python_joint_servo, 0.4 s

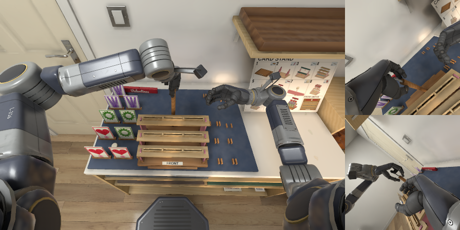R joints 50 43 -52 64 123 -97 4, 453 -154 274, -63 78 0, 78 63 -1, 36, tips 15 21 125, 21 73 126, 4 72 126, -13 73 121, -27 74 109. L joints 20 88 -81 99 56 -83 66, 506 -4 279, 0 -1 -100, -98 21 0, 20, tips 15 -29 124, 24 -64 125, 6 -64 126, -10 -40 66, -21 -39 60. Torso joints 631. Base. Head 0 54. Camera 107 0 682, 58 0 -82, 0 -100 0
right.servo_j([0.878, 0.756, -0.908, 1.123, 2.147, -1.691, 0.070])
right.gripper.move(0.036)
right.move_thumb(0.015, 0.021, 0.125)
right.move_index(0.021, 0.073, 0.126)
right.move_middle(0.004, 0.072, 0.126)
right.move_ring(-0.013, 0.073, 0.121)
right.move_little(-0.027, 0.074, 0.109)
left.servo_j([0.346, 1.540, -1.415, 1.720, 0.973, -1.454, 1.151])
left.gripper.move(0.020)
left.move_thumb(0.015, -0.029, 0.124)
left.move_index(0.024, -0.064, 0.125)
left.move_middle(0.006, -0.064, 0.126)
left.move_ring(-0.010, -0.040, 0.066)
left.move_little(-0.021, -0.039, 0.060)
torso.move(0.631)
base.move(0.000, 0.000, 0.000)
head.move(0.000, 0.950)

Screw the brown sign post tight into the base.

right.servo_j([0.877, 0.750, -0.908, 1.116, 2.142, -1.694, 0.059])
right.move_ring(-0.013, 0.072, 0.121)
right.move_little(-0.027, 0.075, 0.109)
left.servo_j([0.019, 1.642, -1.541, 1.437, 1.058, -1.915, 1.996])
left.gripper.move(0.012)
left.move_thumb(0.015, -0.030, 0.124)
left.move_index(0.024, -0.058, 0.125)
left.move_middle(0.006, -0.057, 0.125)
torso.move(0.636)
